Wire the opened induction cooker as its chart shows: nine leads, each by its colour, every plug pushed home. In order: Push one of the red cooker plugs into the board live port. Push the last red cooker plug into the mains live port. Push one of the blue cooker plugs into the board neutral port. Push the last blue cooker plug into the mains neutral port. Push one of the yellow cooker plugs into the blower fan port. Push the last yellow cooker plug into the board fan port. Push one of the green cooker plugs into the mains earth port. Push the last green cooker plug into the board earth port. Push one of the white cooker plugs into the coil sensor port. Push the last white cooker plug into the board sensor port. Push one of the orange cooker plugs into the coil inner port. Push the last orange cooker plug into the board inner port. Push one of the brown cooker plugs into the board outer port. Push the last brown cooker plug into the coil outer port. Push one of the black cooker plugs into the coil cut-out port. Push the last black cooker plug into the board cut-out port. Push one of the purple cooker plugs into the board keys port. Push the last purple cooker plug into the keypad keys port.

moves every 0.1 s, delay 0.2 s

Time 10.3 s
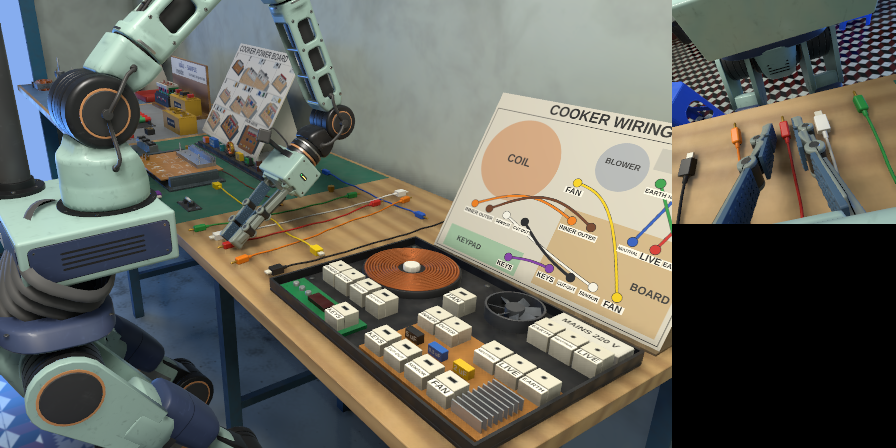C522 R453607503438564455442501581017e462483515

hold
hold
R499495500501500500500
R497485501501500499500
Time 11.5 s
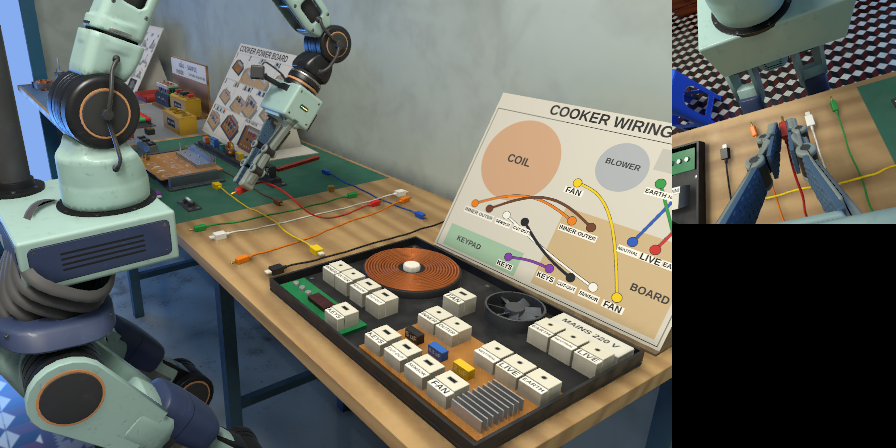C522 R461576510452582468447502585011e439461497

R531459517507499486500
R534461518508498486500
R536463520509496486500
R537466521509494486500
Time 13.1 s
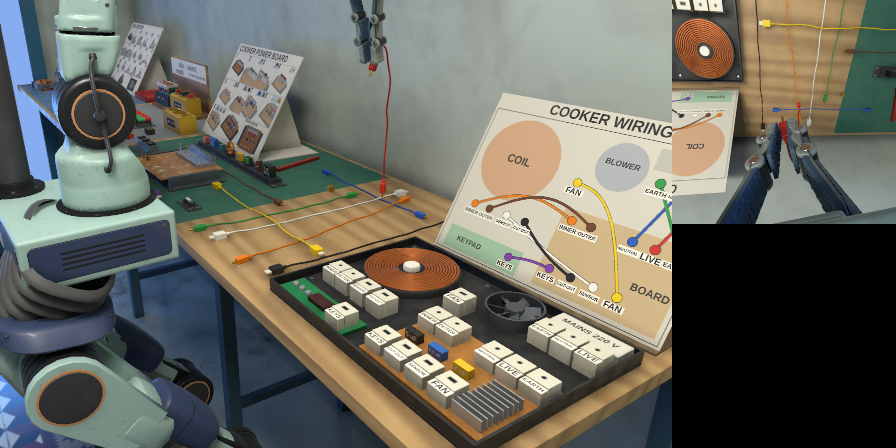C522 R515528514511598519422497562011e421454478

R495499446499500504500
R494500446498501504500
R494501445498501504500
R494502446498501504500
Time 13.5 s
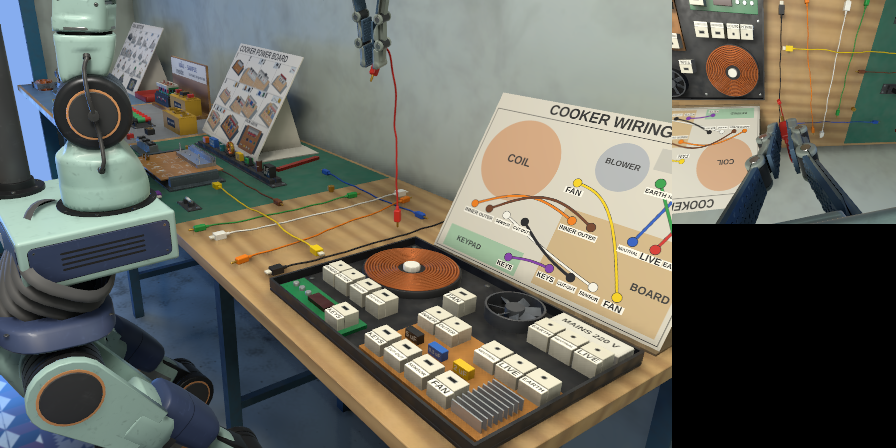C522 R513527490507598519422493563011e420454475

R495504446499502503500
R495507446499503502500
R496510447499505501500
R498513447500506501500
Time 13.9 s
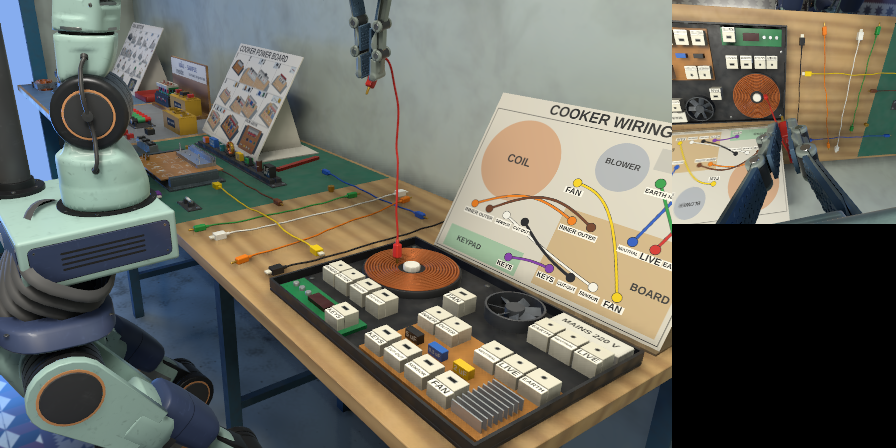C522 R511529466503598518425490565011e423454473

R500517449501507499500
R503522451501508497500
R505528455502511494500
R508534460502513492500
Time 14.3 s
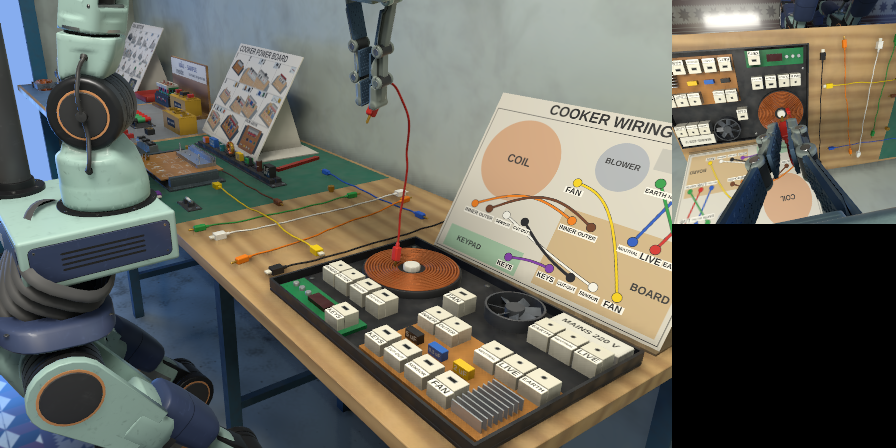C522 R511536444506598519432490572011e429455471

R511537468502514490500
R513538477502515488500
R515537482501515487500
R516537483501515487500
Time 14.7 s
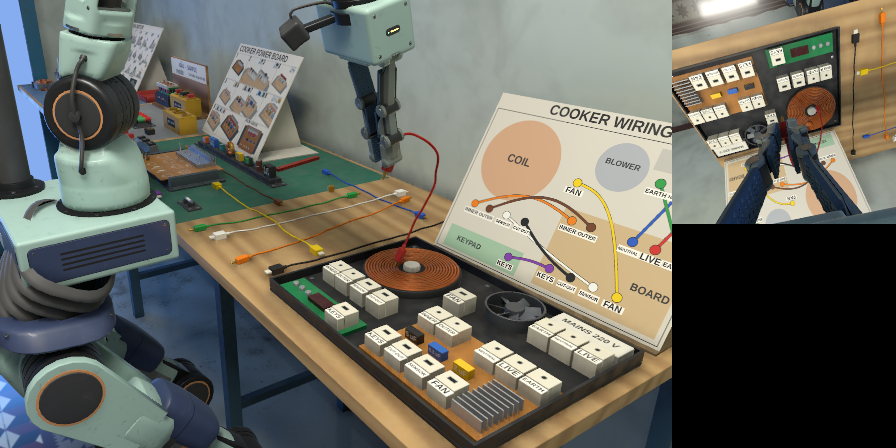C522 R515552430523595521446494584011e434457468

R519535482501515488500
R521533479501516488500
R523529477500517489500
R525525475500517490500
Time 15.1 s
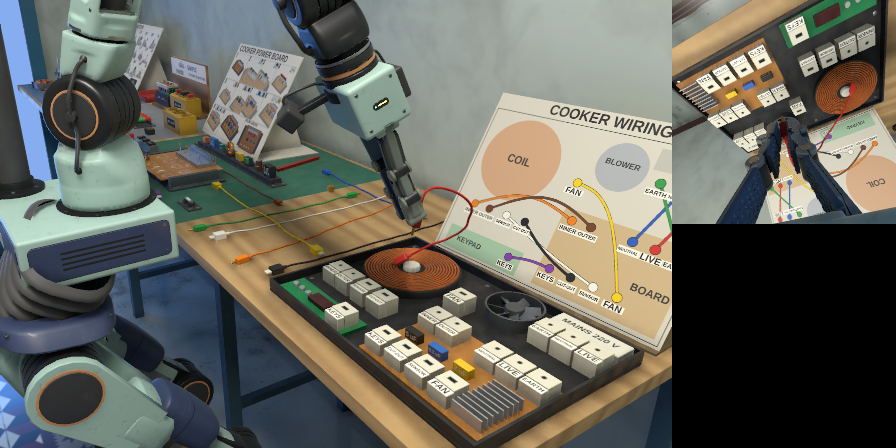C522 R523567421543589516466500594011e440459464

R529521472501517491500
R533518469501517492500
R535519470501516493500
R534523475501513493500
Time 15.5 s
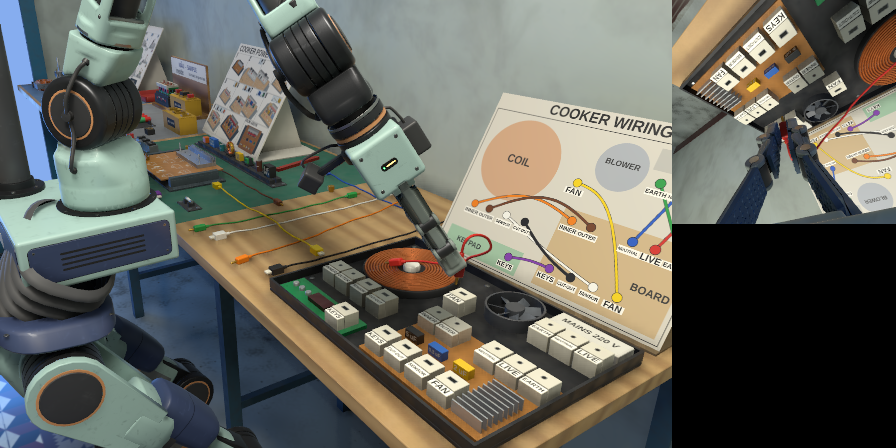C522 R535577409557582504491501600011e450465458

R528526482501509494500
R520525490500505495500e521518488
R513521497
R508515501500499498500
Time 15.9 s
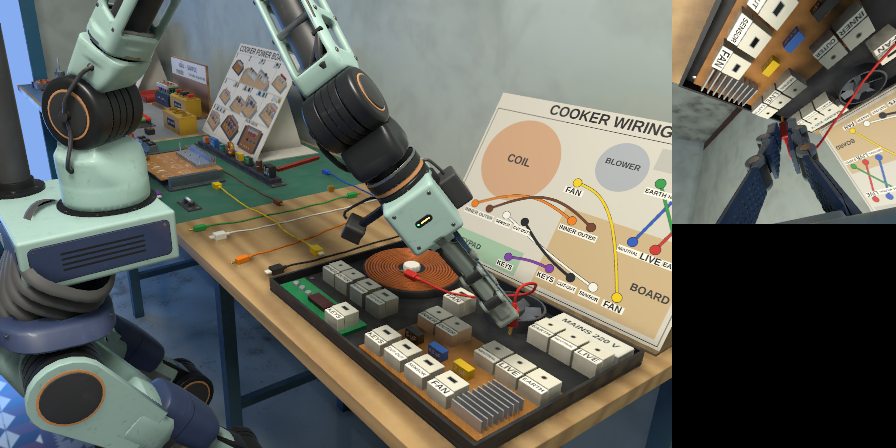C522 R546588400563578497505500600011e461473452

R504508502
hold
hold
R500500501
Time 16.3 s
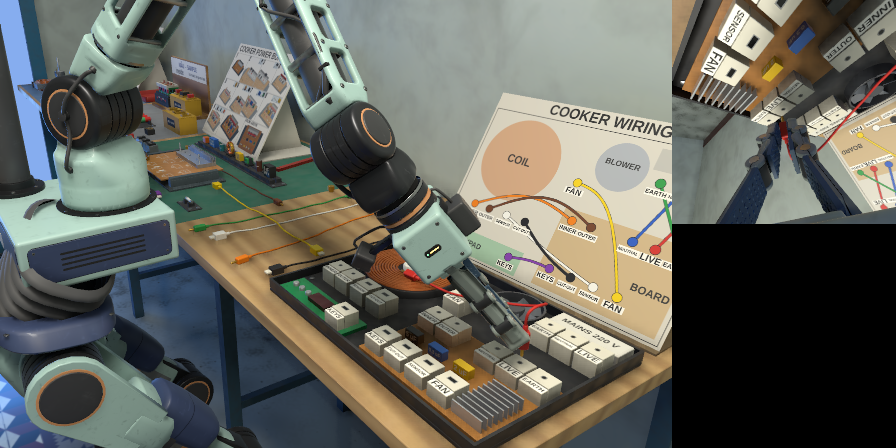C522 R548593400564577498504500600011e464476450

hold
hold
hold
hold
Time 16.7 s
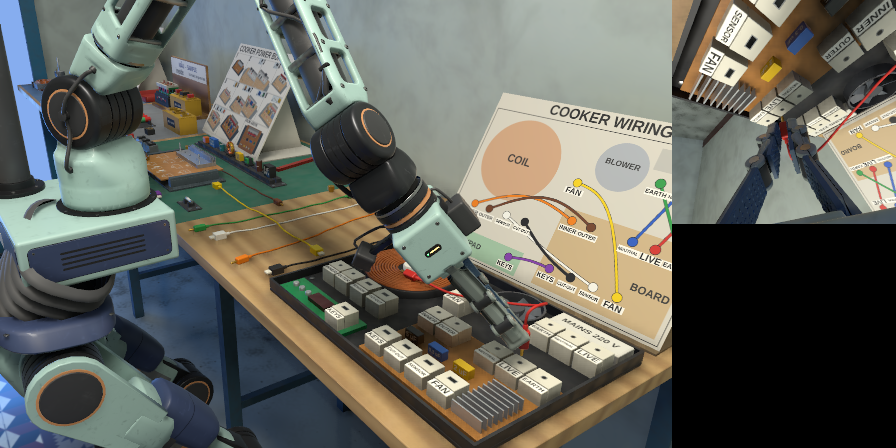C522 R548593401564577498504500600011e464476450

hold
hold
hold
hold
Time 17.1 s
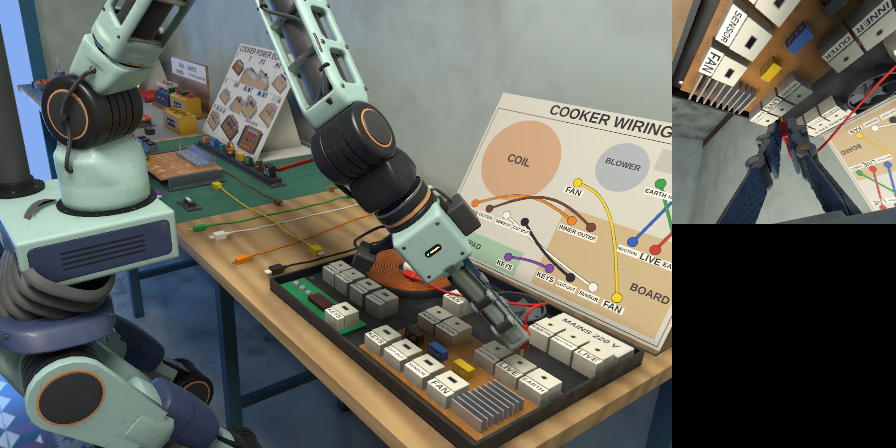C522 R548593401564577498504500600011e464476450

hold
hold
hold
hold
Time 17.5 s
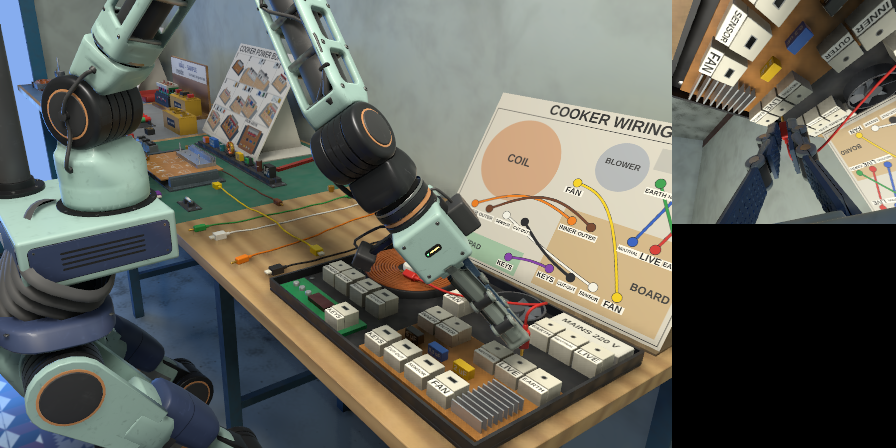C522 R548593401564577498504500600011e464476450

hold
hold
hold
hold
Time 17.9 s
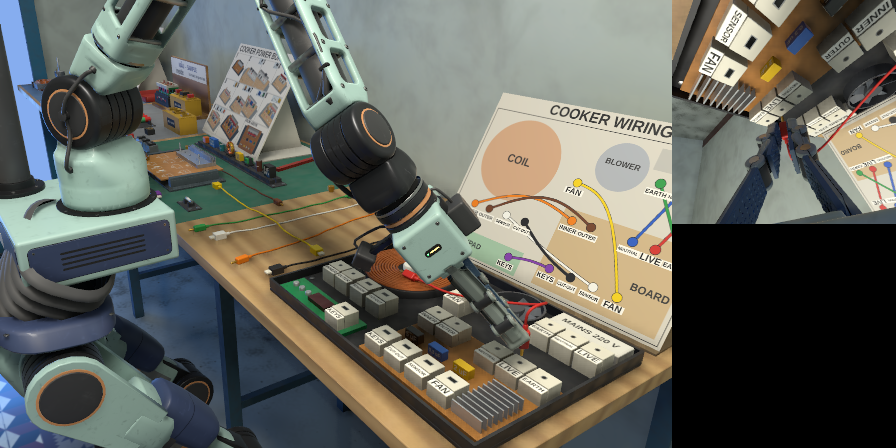C522 R548593401564577498504500600011e464476450

hold
hold
hold
hold
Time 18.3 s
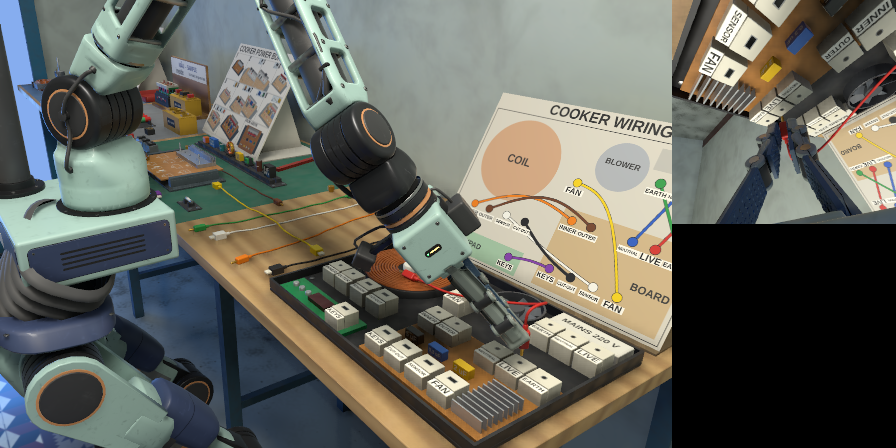C522 R548593401564577498504500600011e464476450

hold
hold
hold
hold
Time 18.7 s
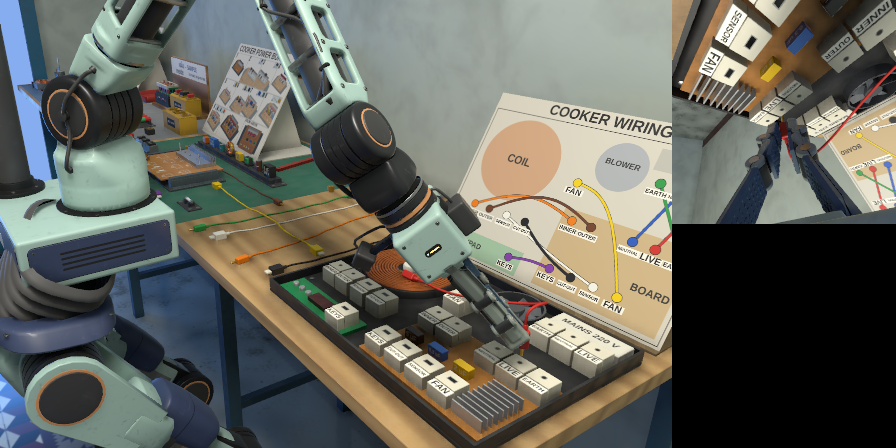C522 R548593401564577498504500600011e464476450

hold
hold
hold
hold
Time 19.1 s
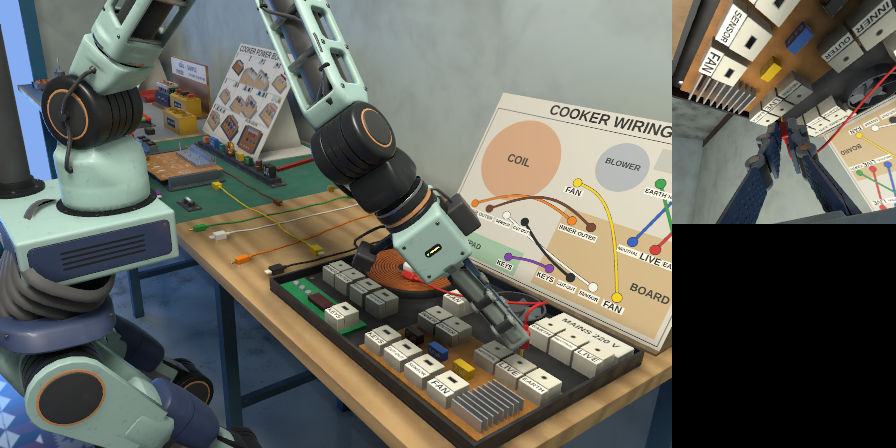C522 R548593401564577498504500600011e464476450

hold
hold
hold
hold
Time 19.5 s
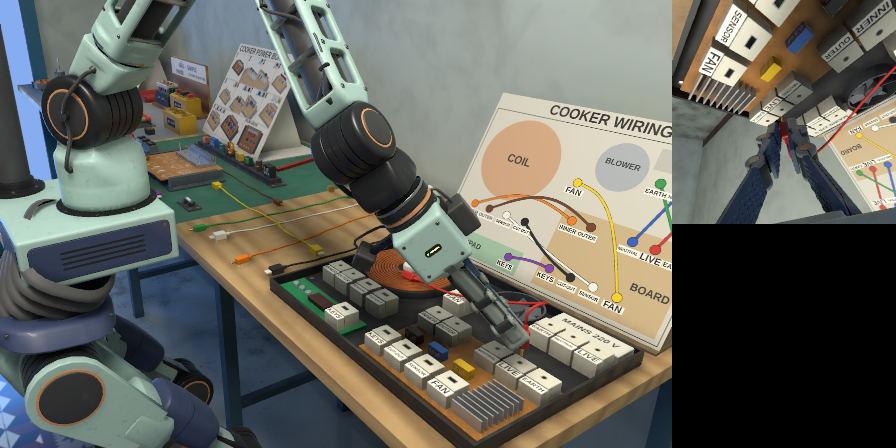C522 R548593401564577498504500600011e464476450

hold
hold
hold
hold
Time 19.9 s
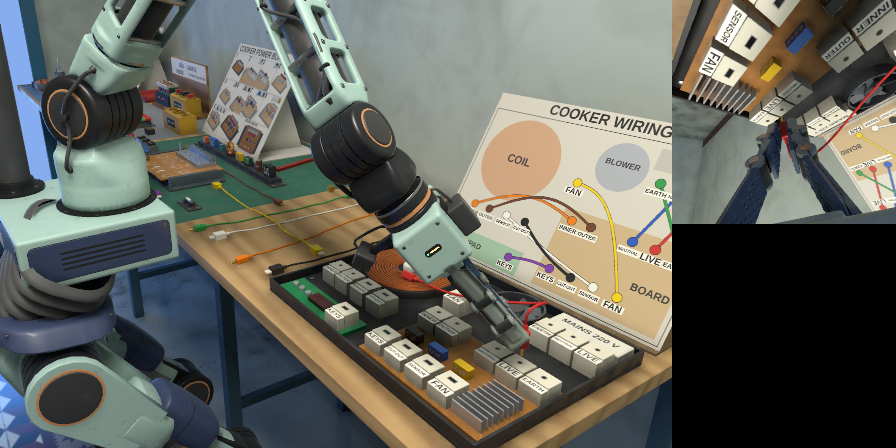C522 R548593401564577498504500600011e464476450

hold
hold
hold
hold
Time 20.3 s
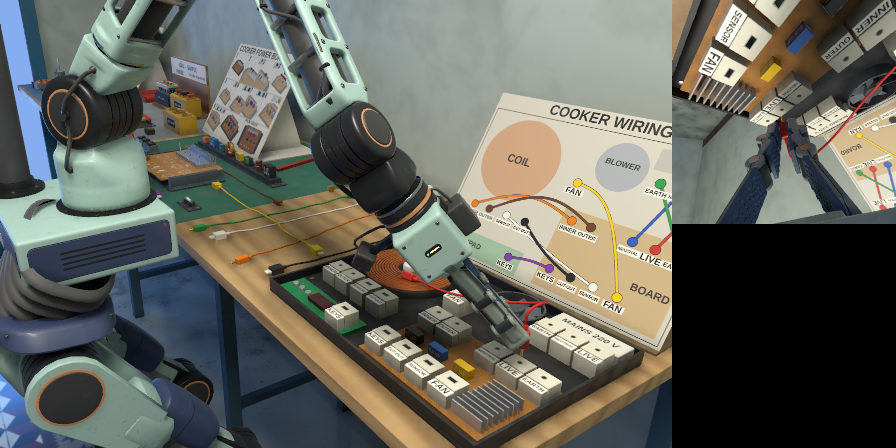C522 R548593401564577498504500600011e464476450

hold
hold
hold
hold
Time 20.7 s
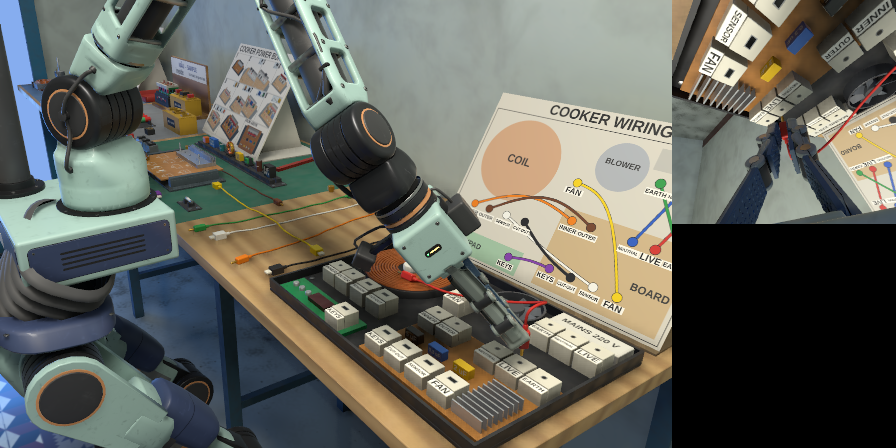C522 R548593401564577498504500600011e464476450

hold
hold
hold
hold
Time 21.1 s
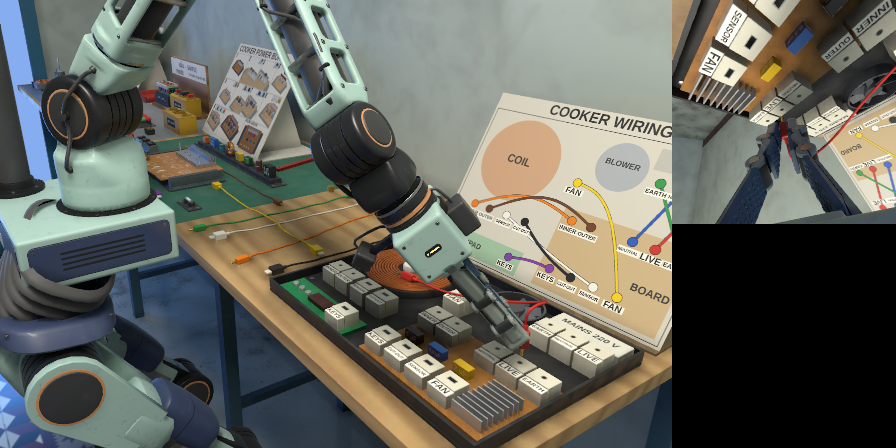C522 R548593401564577498504500600011e464476450

hold
hold
hold
hold
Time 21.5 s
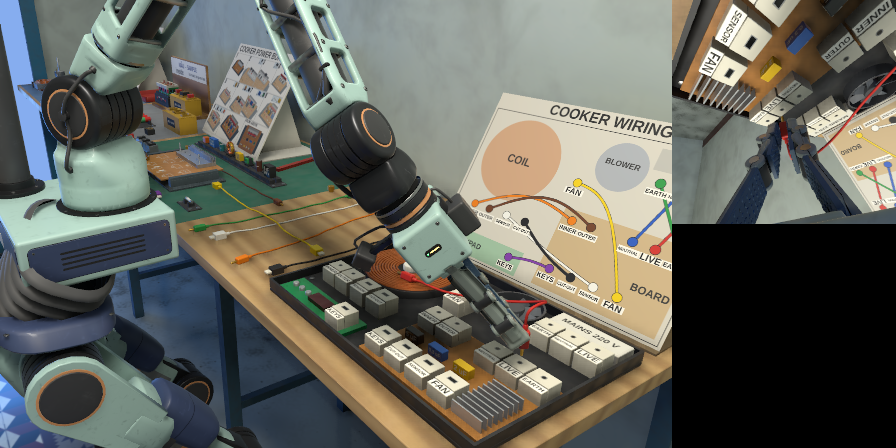C522 R548593401564577498504500600011e464476450

hold
hold
hold
R500501500
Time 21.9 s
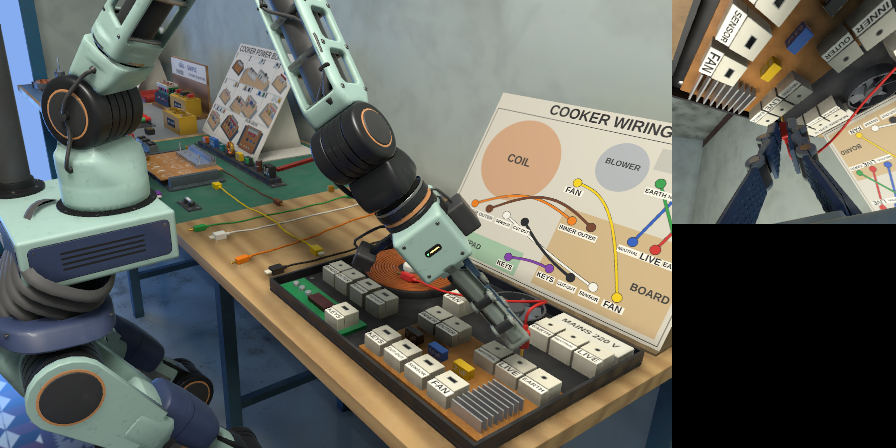C522 R548593401564577498504500600011e464476450

R501504501
R501507501
R500507501
R500505500501501500500
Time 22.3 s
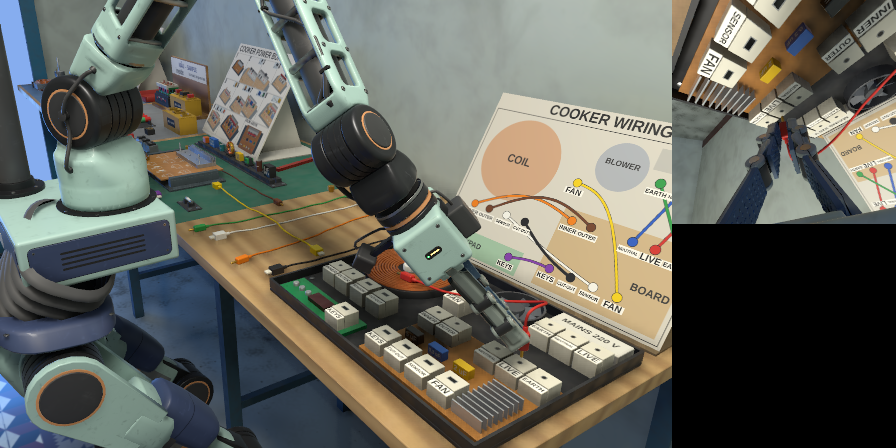C522 R549594401564577498504500600011e465477450

R500504500
R500505500500500500500
R500507500
R500507500
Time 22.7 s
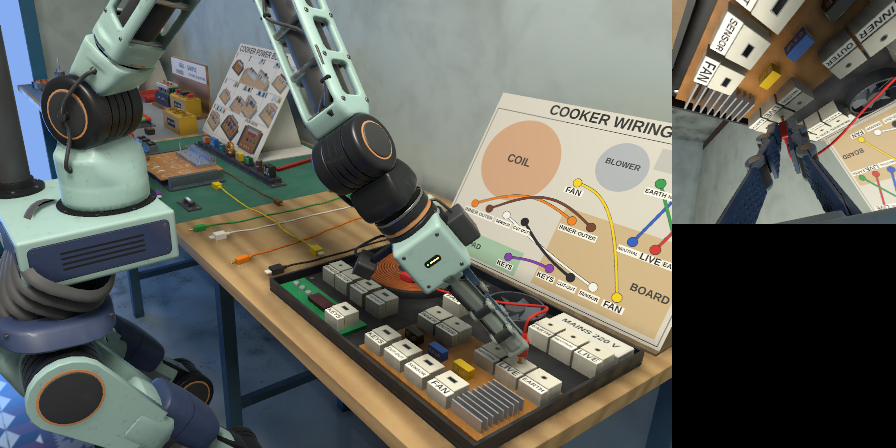C522 R548596401564577498504499600011e466478449

R500506500
hold
hold
hold
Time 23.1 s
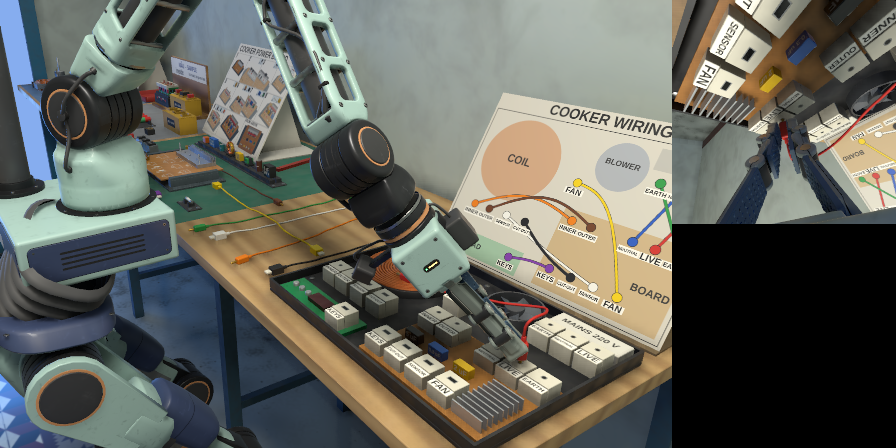C522 R548597401564576498504499600011e466478449

R501509500
R501514500
R501514500
hold
hold
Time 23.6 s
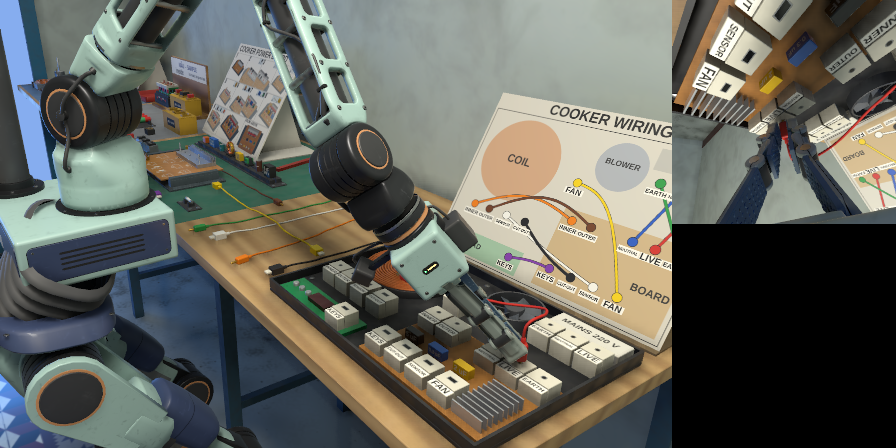C522 R548598401565576498504499600011e467479448

R501508500
R501504500
R500500500
R500499500
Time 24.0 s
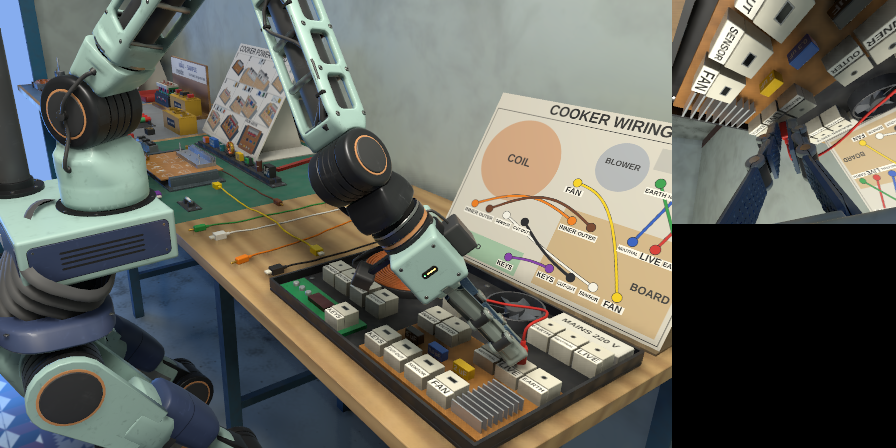C522 R548598401565576498504499600011e467479448

hold
hold
R500499500500500500514
hold
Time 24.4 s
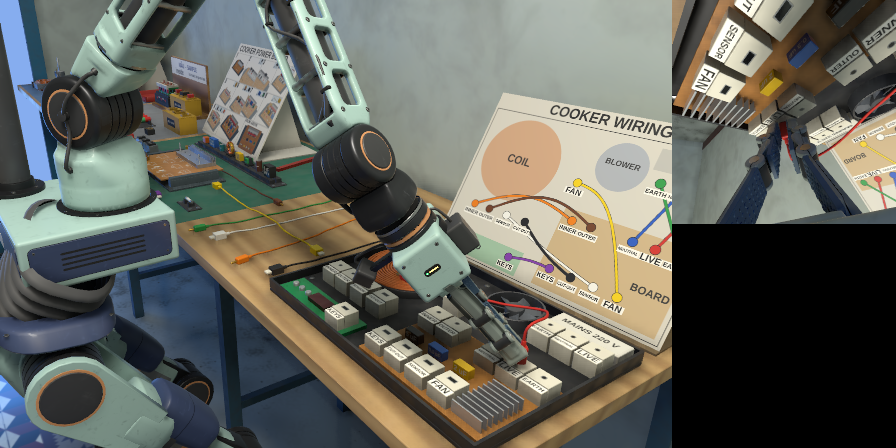C522 R548598401564577498504499600011e467479449

hold
hold
R497496500
R491489500
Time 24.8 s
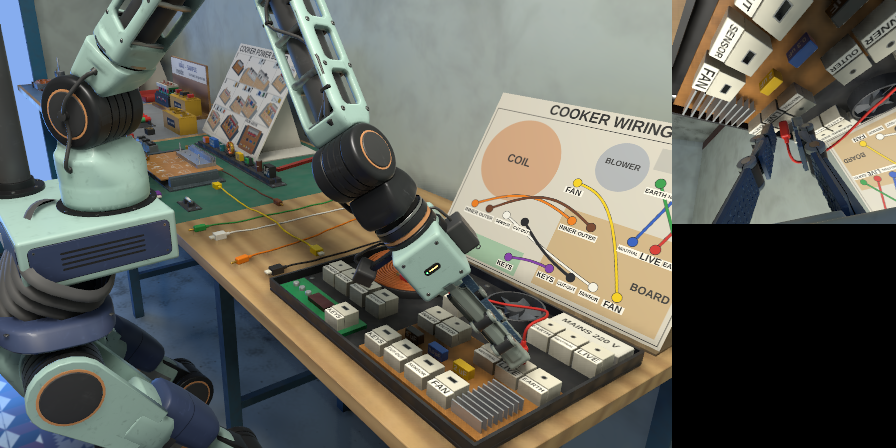C522 R548598401564577498504499600025e467479449

R484480500
R478472501500501502500
R474469503503503504500
R470471506507504505500
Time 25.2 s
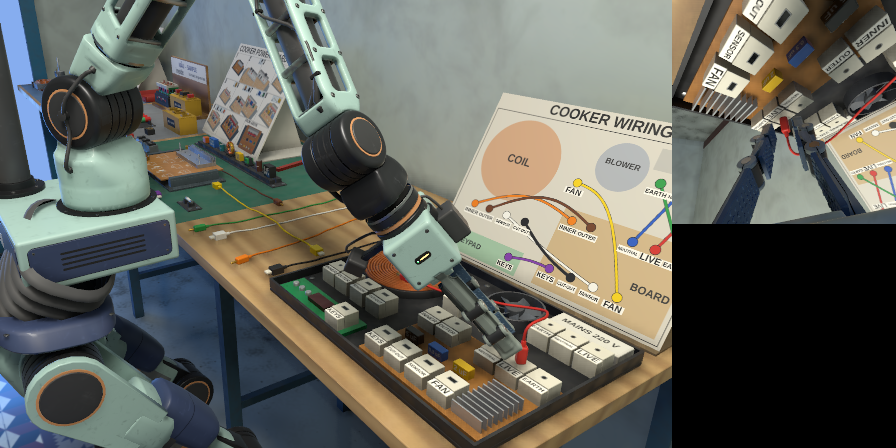C522 R543592401564577497505499600025e460472451

R469479508511506507500
R473489509513507508500
R480497511514507509500
R486500513514506511500
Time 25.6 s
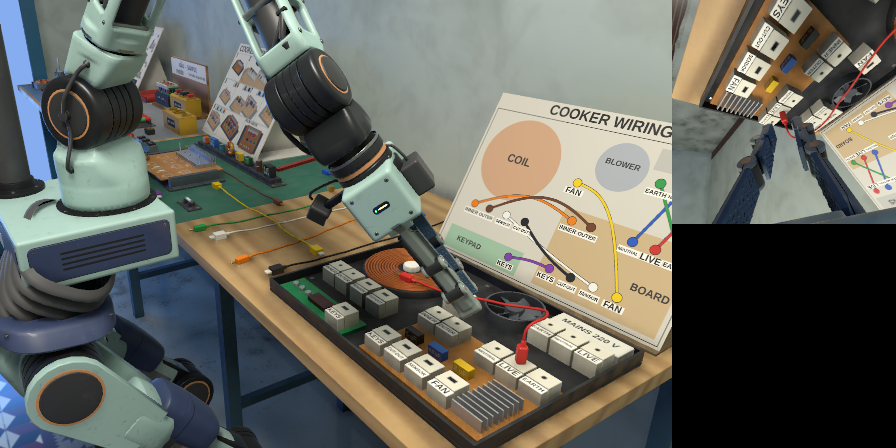C522 R531580403557582502513489599025e451465456

R492500515513506513500
R499500517512505514500
R505500519510504515500
R508500519508504516500
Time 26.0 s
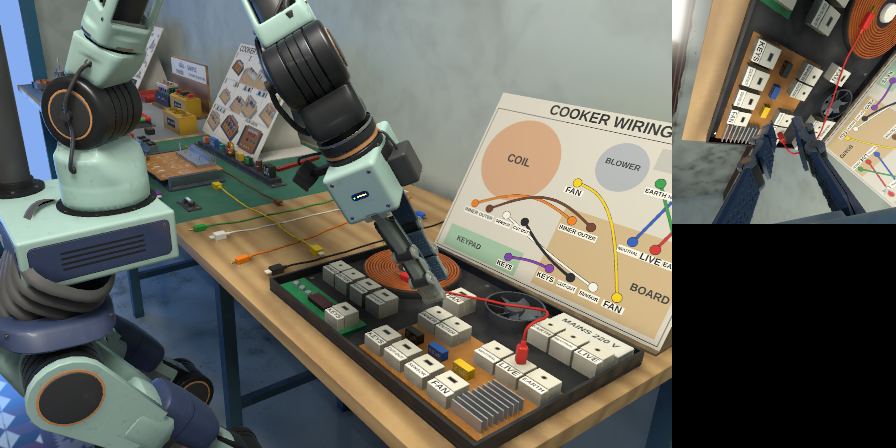C522 R526580409544589513525474593025e454467459

R510499521507504516500
R511499523506504517500
R511499524505505517500
R511499525504505517500
